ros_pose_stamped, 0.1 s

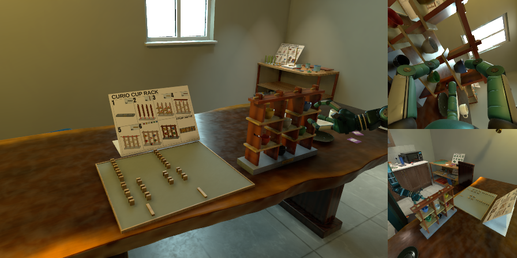R 418 -468 244, 56 -82 -6, -67 -50 55, 59, tips 0 -39 153, 32 19 153, -32 19 152. Base. Camera 888 564 605, 3 -92 -39, -100 -4 2
pose: {position: {x: 0.4181, y: -0.4685, z: 0.2443}, orientation: {x: 0.715, y: -0.140, z: 0.489, w: 0.480}}
gripper: {position: 0.0587}
thumb: {thumb_x: 0.0000, thumb_y: -0.0386, thumb_z: 0.1527}
index: {index_x: 0.0322, index_y: 0.0186, index_z: 0.1527}
middle: {middle_x: -0.0322, middle_y: 0.0186, middle_z: 0.1522}
base: {forward: 0.0000, left: 0.0000, turn_left: 0.000}

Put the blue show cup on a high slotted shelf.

pose: {position: {x: 0.4451, y: -0.4248, z: 0.2340}, orientation: {x: 0.703, y: -0.089, z: 0.503, w: 0.495}}
gripper: {position: 0.0918}
thumb: {thumb_x: 0.0000, thumb_y: -0.0566, thumb_z: 0.1527}
index: {index_x: 0.0492, index_y: 0.0286, index_z: 0.1527}
middle: {middle_x: -0.0492, middle_y: 0.0286, middle_z: 0.1522}
